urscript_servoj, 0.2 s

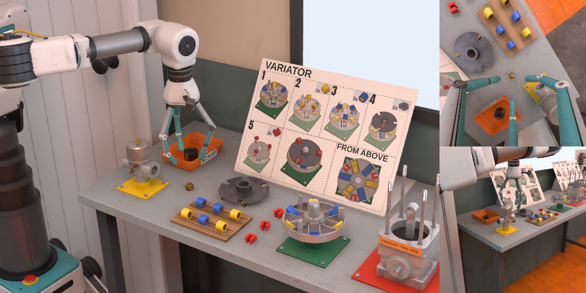R joints 106 3 -97 83 101 -85 -128, 594 142 100, -1 0 -100, -89 -46 1, 64, tips 0 -39 200, 34 19 200, -33 19 200. Torso joints 271. Camera 1703 -989 952, -58 66 -47, 77 64 -5
servoj([1.8509, 0.0454, -1.6973, 1.4571, 1.7632, -1.4804, -2.2278])
rq_move(161)
set_thumb([0.000, -0.039, 0.200])
set_index([0.034, 0.019, 0.200])
set_middle([-0.033, 0.019, 0.200])
set_torso([0.271])

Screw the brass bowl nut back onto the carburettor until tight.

servoj([1.7952, 0.0365, -1.7562, 1.4571, 1.7082, -1.4094, -2.1083])
rq_move(162)
set_index([0.033, 0.019, 0.200])
